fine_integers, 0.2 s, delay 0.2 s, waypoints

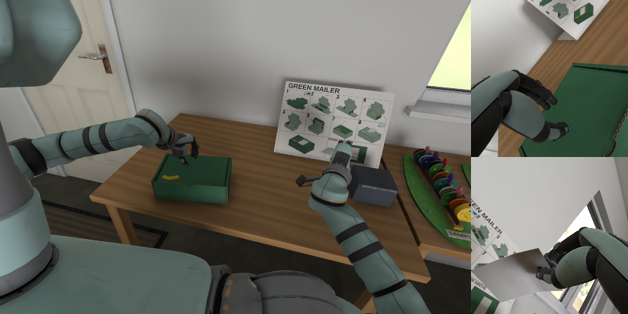R 593 -443 959, 81 -39 -44, 40 -19 90, 0, tips 13 35 104, 18 44 105, 4 44 105. L 566 5 898, 13 -9 -99, -93 33 -15, 29, tips 13 -19 104, 18 -59 105, 4 -61 105. Base. Camera 10 -191 1323, 81 8 -58, 12 -99 3
59303,-44283,95878,17800,11148,6966,0,1317,3473,10384,1794,4358,10481,356,4423,10496,56645,463,89752,-17671,25196,-2228,2879,1261,-1875,10412,1776,-5911,10531,364,-6116,10506,0,0,0

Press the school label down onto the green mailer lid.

58898,-34155,95576,17921,10787,6774,0,1397,4339,10070,1737,3804,10259,346,4182,10371,59232,2192,89708,-13891,27355,-3107,1721,1263,-2169,10412,1776,-5162,10534,366,-5316,10508,9,-55,6
